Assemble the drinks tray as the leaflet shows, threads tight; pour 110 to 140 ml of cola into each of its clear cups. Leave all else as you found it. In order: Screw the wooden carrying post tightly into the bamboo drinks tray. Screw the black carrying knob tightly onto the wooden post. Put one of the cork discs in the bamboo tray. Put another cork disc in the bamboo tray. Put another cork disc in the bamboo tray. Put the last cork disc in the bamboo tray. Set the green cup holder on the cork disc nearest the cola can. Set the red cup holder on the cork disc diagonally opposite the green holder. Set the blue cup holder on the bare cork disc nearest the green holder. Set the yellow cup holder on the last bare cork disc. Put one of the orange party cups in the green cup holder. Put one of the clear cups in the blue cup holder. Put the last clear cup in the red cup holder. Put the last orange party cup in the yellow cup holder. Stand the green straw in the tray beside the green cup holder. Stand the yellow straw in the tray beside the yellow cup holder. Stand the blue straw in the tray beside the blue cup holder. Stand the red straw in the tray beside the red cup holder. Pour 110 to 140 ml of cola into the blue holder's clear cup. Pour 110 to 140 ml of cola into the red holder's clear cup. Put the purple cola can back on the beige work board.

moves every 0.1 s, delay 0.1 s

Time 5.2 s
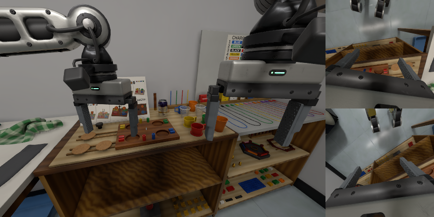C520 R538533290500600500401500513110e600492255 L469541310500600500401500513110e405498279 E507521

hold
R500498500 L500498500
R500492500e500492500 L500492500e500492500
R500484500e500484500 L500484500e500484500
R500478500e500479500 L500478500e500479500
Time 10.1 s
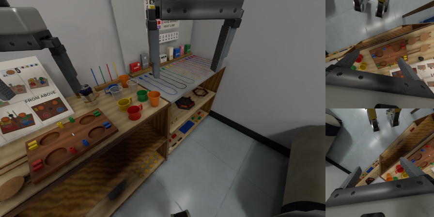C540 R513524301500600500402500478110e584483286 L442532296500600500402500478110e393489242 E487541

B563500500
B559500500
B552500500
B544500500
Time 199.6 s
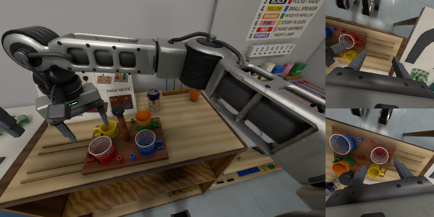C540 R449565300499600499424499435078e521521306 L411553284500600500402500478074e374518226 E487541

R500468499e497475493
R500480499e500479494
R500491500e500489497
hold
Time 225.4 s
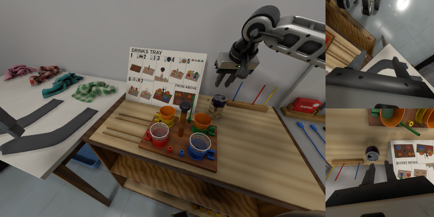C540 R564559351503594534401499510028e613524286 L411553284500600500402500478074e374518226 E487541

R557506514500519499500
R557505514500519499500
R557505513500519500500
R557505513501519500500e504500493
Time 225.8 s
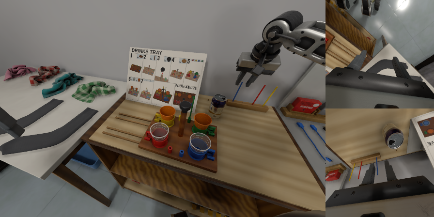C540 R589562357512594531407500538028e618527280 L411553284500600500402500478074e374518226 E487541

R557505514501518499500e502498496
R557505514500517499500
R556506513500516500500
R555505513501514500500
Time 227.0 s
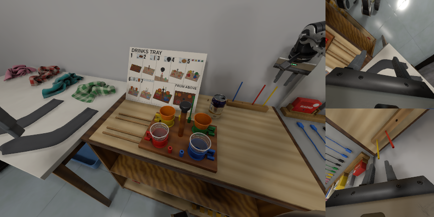C540 R640567369526594522434500575028e613526286 L411553284500600500402500478074e374518226 E487541

hold
R500506501
R500513501
R500521500
R500525500
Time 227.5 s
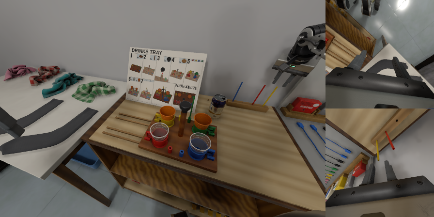C540 R640569369526594522434500575028e613527286 L411553284500600500402500478074e374518226 E487541

R500521500
R500514500
R500507500
hold
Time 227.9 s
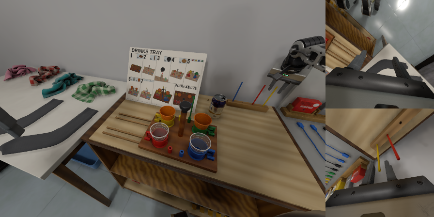C540 R640578369526594522434500575028e614530286 L411553284500600500402500478074e374518226 E487541

hold
R500499500501500500472
hold
R500500500
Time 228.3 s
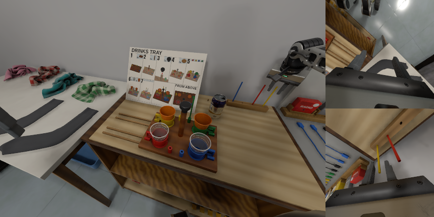C540 R640579369526594523434500575019e614530285 L411553284500600500402500478074e374518226 E487541

hold
hold
hold
R500493500
R500484500
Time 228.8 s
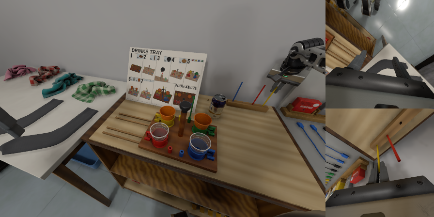C540 R640578369526594523434500575005e614530285 L411553284500600500402500478074e374518226 E487541

R498473499
R495466498500499500500
R485470493500497500500
R475480487499495500500
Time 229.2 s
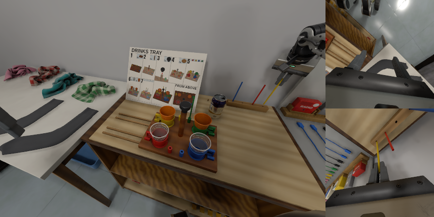C540 R638566368526594524433499574005e614527285 L411553284500600500402500478074e374518226 E487541

R463491481499493501500
R454498478500492501500
R450500475500491500500
R448500475499490501500
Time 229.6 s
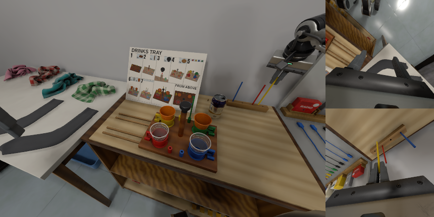C540 R621562360523594527425500567005e619527277 L411553284500600500402500478074e374518226 E487541

R447501476499489501500
R447501478499488501500
R446501481499487501500e499497500
R444501485499487501500e496494507
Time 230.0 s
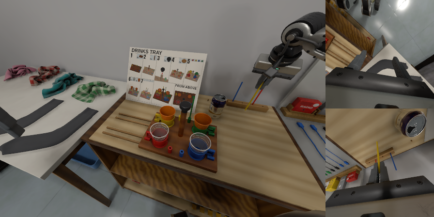C540 R598562350518594530415500553005e622528272 L411553284500600500402500478074e374518226 E487541

R443500488500487500500
R443500491500488500500
R443501495499488501500
R443500498499488501500
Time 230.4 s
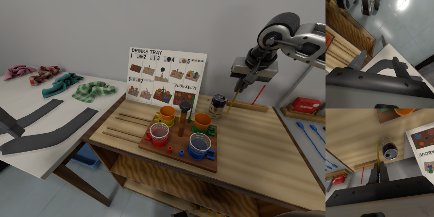C540 R573562345513594532407500536005e619526278 L411553284500600500402500478074e374518226 E487541

R443500501500488500500
R443500504500489500500e471491532
R443500506500490501500e468490531
R444499506500491501500
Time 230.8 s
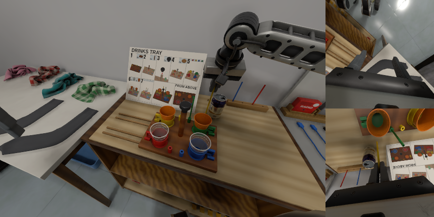C540 R548562346507594533402500519005e608523291 L411553284500600500402500478074e374518226 E487541

R448499505500492500500
R454499505500493500500
R466500504
R479500502501498501500
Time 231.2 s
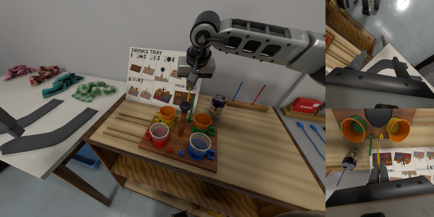C540 R527562349503594534400500508005e593520303 L411553284500600500402500478074e374518226 E487541

R490500501
R498500501500499500500
R500500500
hold
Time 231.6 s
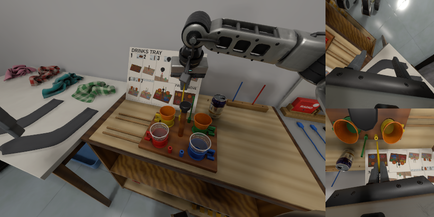C540 R523562349502594534400500507005e589520306 L411553284500600500402500478074e374518226 E487541

hold
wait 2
R500505497
R500510494
R500512496
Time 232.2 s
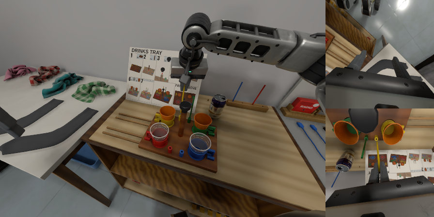C540 R523563348502594534400500507005e589520306 L411553284500600500402500478074e374518226 E487541

R500511498
R500507499
hold
hold
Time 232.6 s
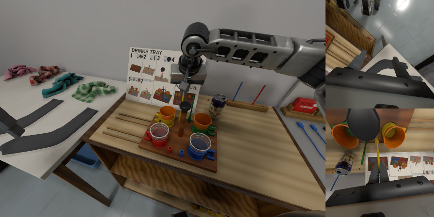C540 R523567347502594534400500507005e590522306 L411553284500600500402500478074e374518226 E487541

R501500501
R501501501
R500502500
R500503500
R500503500
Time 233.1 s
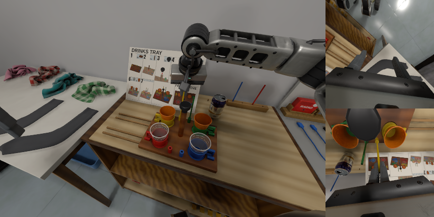C540 R523567347502594534400500507005e590522306 L411553284500600500402500478074e374518226 E487541

R500503500
R500502500
hold
hold
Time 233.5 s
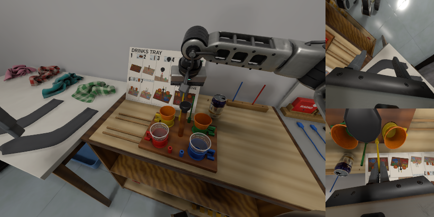C540 R523569347502594534400500507005e590523306 L411553284500600500402500478074e374518226 E487541

R500505500
R500511500
R500513500
R500512500500500500511
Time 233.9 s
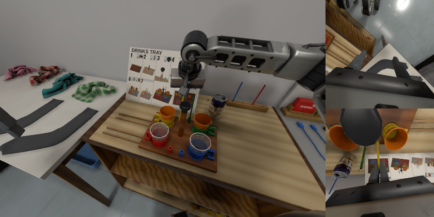C540 R523572347502594534400500507005e590524306 L411553284500600500402500478074e374518226 E487541

R500507500
hold
hold
hold
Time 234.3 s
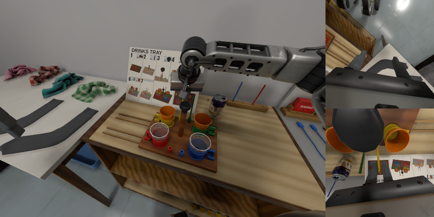C540 R523574347502594534400500507016e590525306 L411553284500600500402500478074e374518226 E487541

hold
hold
hold
R500493500
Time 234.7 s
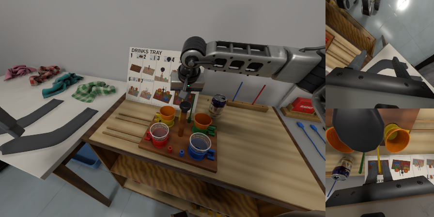C540 R523574347502594534400500507016e590525306 L411553284500600500402500478074e374518226 E487541

R500483500500500500512
R501471500
R503464502500501500500
R513470506500503500500
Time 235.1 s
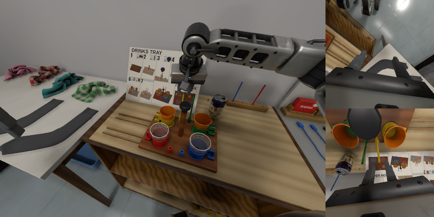C540 R523565348502594534400500507028e590523305 L411553284500600500402500478074e374518226 E487541

R524481510500505500500
R538494516500507500500
R548503520500508500500e525502484
R554507522500510500500
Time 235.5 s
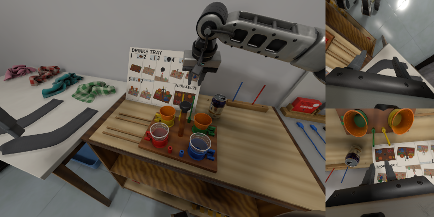C540 R536558353505594534401500515028e595520302 L411553284500600500402500478074e374518226 E487541

R555506523501511500500
R555507523500511500500
R554507523500512500500
R554507522500512499500
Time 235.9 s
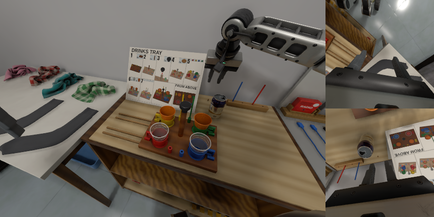C540 R560561363510594532405499531028e604522295 L411553284500600500402500478074e374518226 E487541

R555507522500512499500
R555507522500511500500
R554507522501510500500
R551507521501509499500
